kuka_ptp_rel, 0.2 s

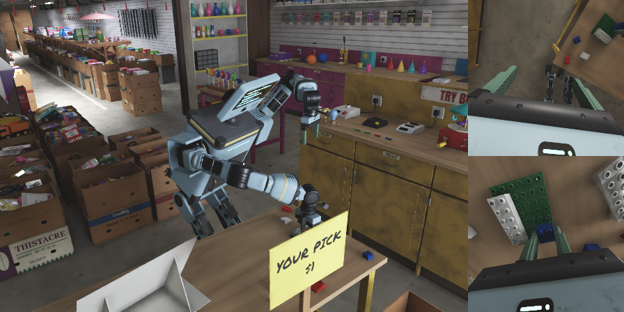R joints 121 9 -116 61 -75 70 -24, 612 -80 39, -2 0 -100, 96 -29 -2, 30. L joints 6 140 42 109 134 -81 45, 433 248 362, 1 0 -100, 0 -100 0, 110. Torso joints 366. Base. Camera 1258 -1288 984, -61 70 -38, 77 64 -4

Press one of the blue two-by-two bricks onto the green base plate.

R: PTP_REL {A1 -0.39, A2 0.14, A3 -0.38, A4 0.55, A5 -1.02, A6 -1.29, A7 0.22}
R: GRIP(0.2)
